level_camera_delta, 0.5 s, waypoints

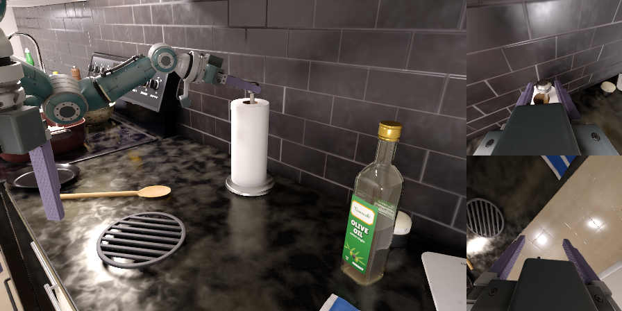R -219 206 274, 0 100 0, -16 0 -99, 80. L 45 157 804, 87 35 36, 38 1 -93, 43. Camera 436, 0 39 92, 100 0 0

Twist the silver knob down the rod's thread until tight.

R500500500 L500499501500423498500
